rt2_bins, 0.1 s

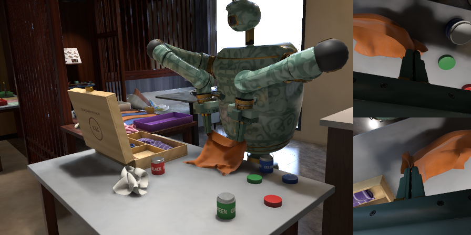R 325 -28 122, 2 14 -99, 1 99 14, 2. L 329 143 122, 2 -14 -99, 0 99 -14, 2. Base. Camera 1170 835 437, -61 -77 -21, -78 63 -5

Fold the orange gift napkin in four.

0 131 128 137 128 129 128 247 131 128 137 128 128 128 245 128 128 128
